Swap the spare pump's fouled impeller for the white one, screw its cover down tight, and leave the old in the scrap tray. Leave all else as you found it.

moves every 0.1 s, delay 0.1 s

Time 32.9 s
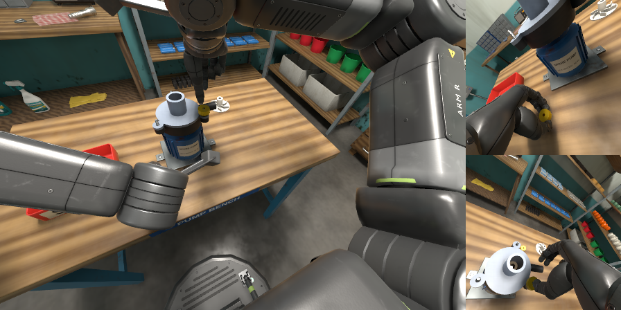C553 R487556335500600501498499600036t515522624i524573626m506573625r491540566l479539560e566516322 L466603295500600500565500424019t515470624i524436625m506436625r490457556l478458551e413519266

R504514487499511500500e493482490
R503522491e497497498
R501522496e498505503
R500514499500500500500e497505503
R500506498 L499499499
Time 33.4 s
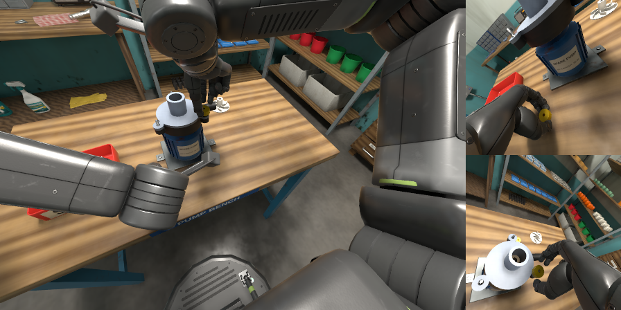C553 R488564331500600500518500598036t515522624i524573626m506573625r491540566l479539560e562509319 L466603295500600500565500424019t515470624i524436625m506436625r490457556l478458551e413519266

hold
hold
hold
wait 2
Lt500484495
hold
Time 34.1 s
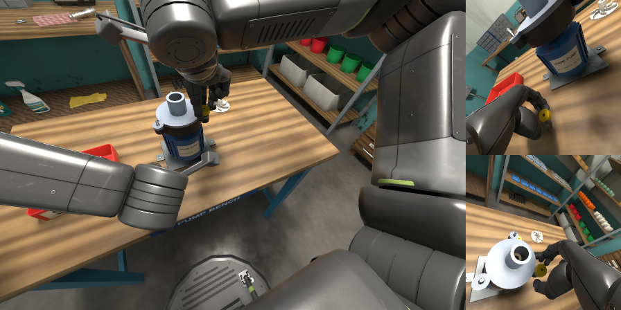C553 R489565331500600500518500598036t515522624i524573626m506573625r491540566l479539560e562509319 L465603295500600500565500424019t515470624i524436625m506436625r490457556l478458551e413519266

hold
R499498499t500501500i500498500m500499500 L500499499500499500500t501492498i499504499m500504499
R497498501t500504499i500497499m500498499l500500499 Lt501500500i500499500m500501500
R488498506t500502500i500498500m500498500l500501500 Lt501501500m500499500
R484499510i500499500m500499500 Lt500501500i500498500m500498500
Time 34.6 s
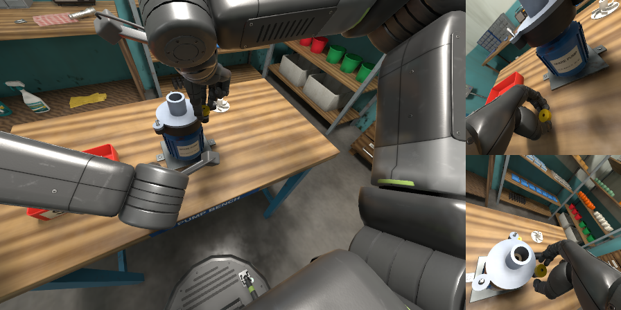C553 R488565331500600500518500598032t515524624i524570625m506571625r491540566l479539559e560509319 L465603295500600500566500425021t514471625i524436626m506435626r490457556l478458551e413519266

R506499508501500499500t501506499i500497499m500497499r499500498l500500499 Lt500501500i500498500m500498500
R533499500t500499500i500499500m500501500r499500500l500499500 Lt500502500i500497500m500497500
R533498484t500504500i500498500m500498500r500500499l500500499 Lt500509500i500492500m500492500r500502503l500501503
R513499475t493515497i499496499m500496499r500501498l500501498e505494496 L502498499500501500500t500510500r500503504
R479499483t499517496i499493498m500493498r500500497l501501497e473490498 L501493500t500506500r500502506l501502506
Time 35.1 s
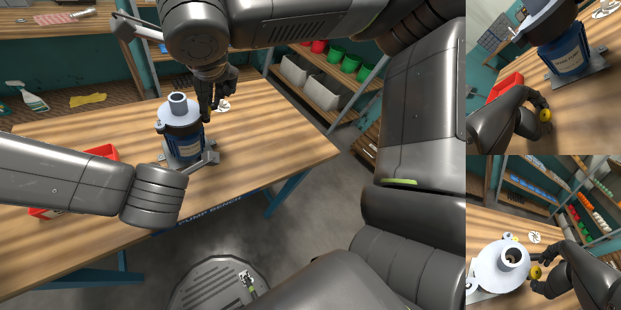C553 R494565332500600501518499598033t518522624i524569625m506570625r490540565l479539559e567510319 L466603295500600500566500425029t515475625i524431626m506430626r490458557l478459551e414519266

R457499499t500512497i499494499m500494499r500500497e458493501 L498487499r500501505
R460499517t499492503i501498501m500503502r500500502l500499502e468501504 L498484499r500500504l500500503
R481499525499499501500t500492503i501501500r500500504l500499503 L498485498l500500502
R522499517t500490502i501503501r500500502l500500502 Lr500500502l500500502
R551499499t500496500r500500501l500500501 L502495499r500500502
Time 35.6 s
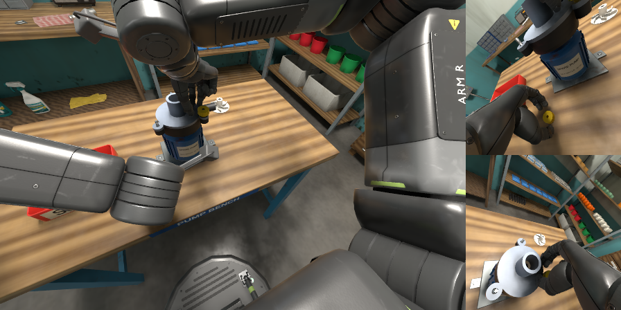C553 R482565334501600500518500598024t515529624i523568625m506568625r490540565l479539558e555509320 L465599295500600500565500424040t515481625i524426626m506425626r490460564l478460558e412517264

R543499476
R517500466e505492494
R474499478t493506499e467489498
R447499499t498502500e447492501
R454499521t500501500
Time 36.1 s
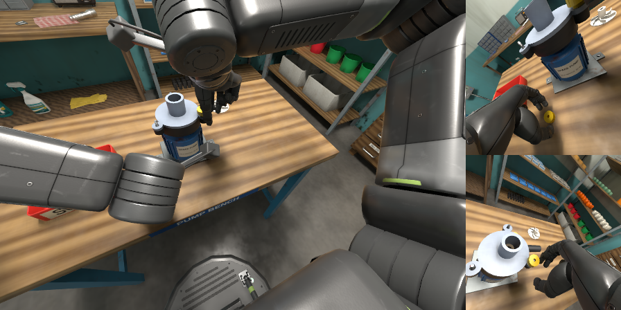C553 R492565327500600501519499598030t515525624i523572626m506569625r490540566l478539559e562508319 L465597295500600500565500424040t515481625i524426626m506425626r490460566l478461559e411516264

R482499529t501500500i500491498m501495499
R527499519i500498499m500495499
R554498500m500499500
R543498476e537498493
R515499467t488506500
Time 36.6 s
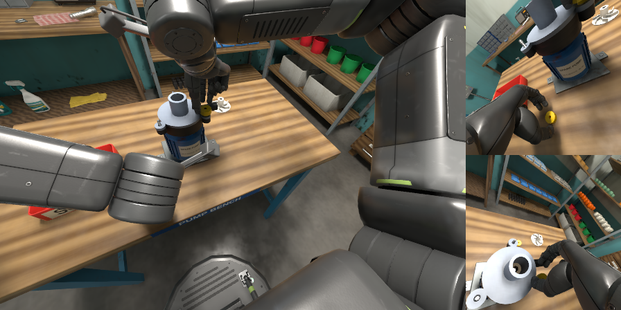C553 R493564333500600500518500598036t525517625i524568625m506568626r490540566l478539559e569510319 L466598295500600500565500424040t515481625i524426626m506425626r490460566l478461559e413516263

R472499479t494505499
R447500499t498501500
R453500521
R482500528t501500500i500492499
R527498519i500499500m500496498e533506501
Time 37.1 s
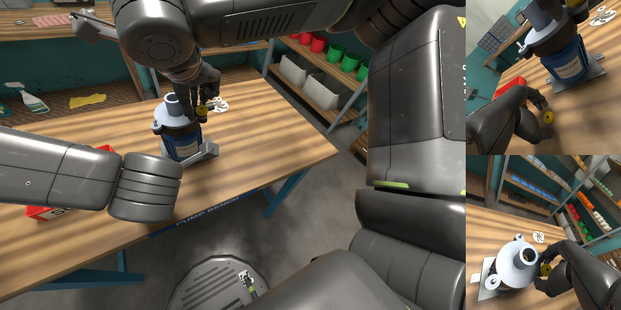C553 R482564330501600500519500598030t514525624i524569625m506572626r490540566l478539559e554508319 L465598295500600500565500424040t515481625i524426626m506425626r490460566l478461559e411516263

R554497500m500499499e554504496
R543498476e537498493
R515500467t487506499
R472500479t494505499
R446500500t499501500
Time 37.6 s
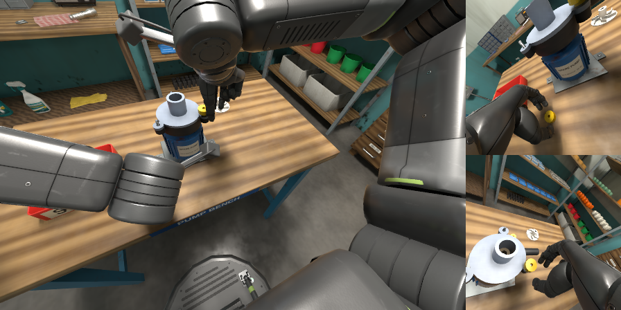C553 R495564329500600500518500598029t516524625i524568625m506568625r490540566l478539559e567508318 L465597295500600500565500424040t515481625i524426626m506425626r490460566l478461559e411516263

R454500521
R483500528i500492499e494506504
R527498519i500498500e533504500
R553497499
R542498476i500501500
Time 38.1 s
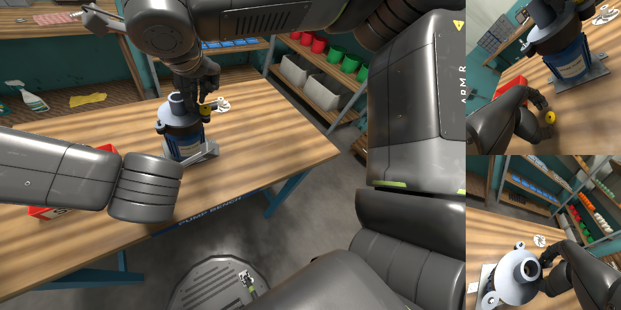C553 R486564336501600500518500598028t515525624i524568625m506569625r490540566l478539559e560509319 L466598295500600500565500424040t515481625i524426626m506425626r490460566l478461559e413516263

R515500467
R473500479t495505499
R447500499t499502499
R454499521t500501500i501497500e462501504
R482499528i501491499e493506504
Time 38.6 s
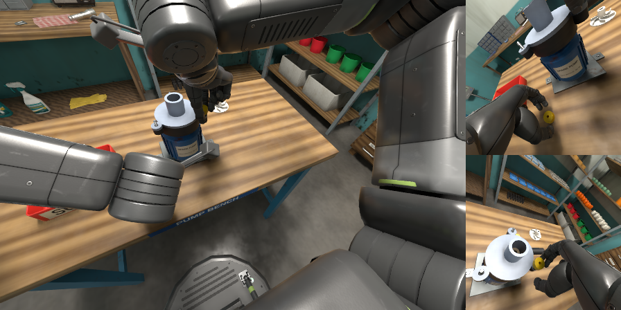C553 R483564329500600500519500598033t515526624i524572626m505575626r490540566l478539559e553508319 L465598295500600500565500424040t515481625i524426626m506425626r490460566l478461559e411516263

R526498519i500498500e533506501
R553498499e553504496
R543499477e537499494
R515500468t494507499
R471500479t497504499
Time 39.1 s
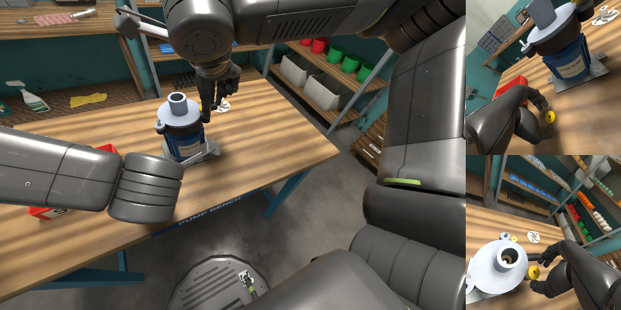C553 R495564332500600500518500598031t517522625i524568625m506569625r490540566l478539559e568509318 L466597295500600500565500424040t515481625i524426626m506425626r490460566l478461559e412516263

R446500499t499501500
R454500521
R484500528i500493499
R529498519i500499500e534506501
R554497499m500499500e553503495
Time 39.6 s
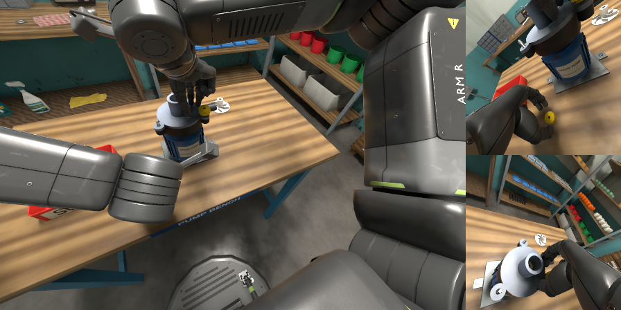C553 R482565334501600500518500598028t515525625i524568626m506569625r490540566l478539559e555509320 L466598295500600500565500424040t515481625i524426626m506425626r490460566l478461559e413516263

R542498476e537498493
R515500469
R475500483t498504499
R454500503500499499500
R470500511500492500500
